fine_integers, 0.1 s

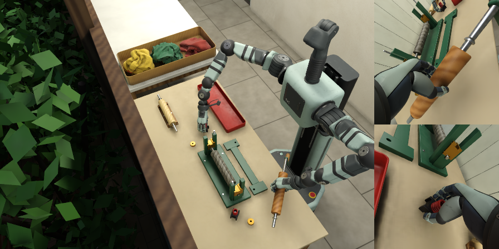R 495 -264 27, -6 5 -100, 64 77 0, 42, tips 12 12 104, 18 66 106, 3 67 105, -10 67 102. L 343 281 80, 0 0 -100, -72 70 0, 37, tips 13 -16 104, 17 -66 105, 3 -67 105, -11 -66 102. Base. Camera 914 784 1487, -18 -60 -78, -92 39 -9
49482,-26408,2696,-10410,-28905,-440,4242,1244,1159,10441,1788,6639,10568,310,6681,10540,-1032,6661,10225,34256,28082,7995,12258,-28925,-9,3737,1282,-1643,10448,1680,-6627,10526,256,-6653,10537,-1079,-6632,10177,0,0,0

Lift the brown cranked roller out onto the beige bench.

49533,-26457,2670,-10411,-28903,-453,4227,1238,1148,10440,1786,6629,10569,315,6720,10535,-1029,6681,10227,34142,28332,4607,12126,-28964,-16,2235,1307,-4949,9248,1675,-4673,10116,311,-5639,10295,-1049,-6256,10116,26,1,1
